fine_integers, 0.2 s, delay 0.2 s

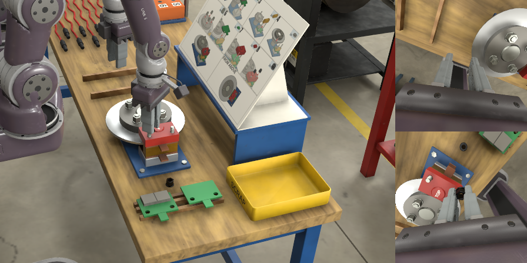R 347 -131 148, 1 0 -100, -76 -64 -1, 16. L 354 147 173, 0 0 -100, 21 -98 0, 32. Base. Camera -112 -1325 1070, 35 72 -59, 91 -40 6
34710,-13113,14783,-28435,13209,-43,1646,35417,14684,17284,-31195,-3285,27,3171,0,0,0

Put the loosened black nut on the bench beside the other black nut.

34163,-16529,12541,-20573,23646,-18,47,35399,14701,17287,-31191,-3284,27,3171,-5,6,-1
